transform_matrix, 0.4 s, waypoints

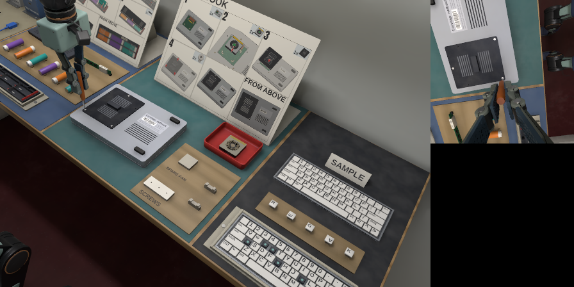R 458 87 116, 1 -4 -100, -99 -11 0, 11. Base. Camera 21 -596 739, 59 35 -73, 59 -80 9
matrix: 0.112 -0.994 0.006 0.458 -0.993 -0.113 -0.042 0.087 0.043 -0.001 -0.999 0.116; gripper: 0.011
base: 0.000 0.000 0.000

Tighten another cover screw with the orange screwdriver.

matrix: 0.878 -0.477 0.034 0.456 -0.477 -0.879 -0.006 0.085 0.033 -0.011 -0.999 0.116; gripper: 0.006
